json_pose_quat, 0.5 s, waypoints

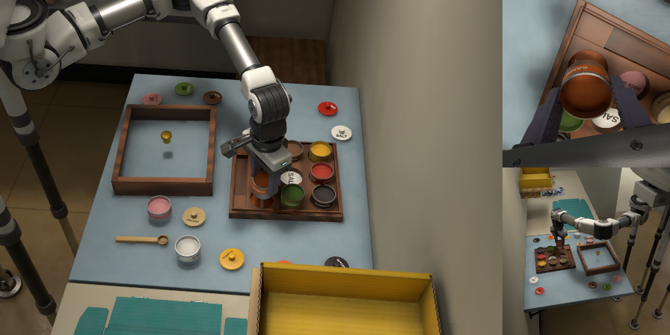R 707 -177 83, 0 -1 -100, -50 87 0, 51. Base. Camera 573 -955 1026, 9 65 -75, 99 -11 2
{"arm": {"position": [0.707, -0.177, 0.083], "rotation": [0.001, 0.259, -0.966, 0.003], "gripper": 0.051}, "base": [0.000, 0.000, 0.000]}

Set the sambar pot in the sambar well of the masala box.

{"arm": {"position": [0.705, -0.176, 0.042], "gripper": 0.041}}
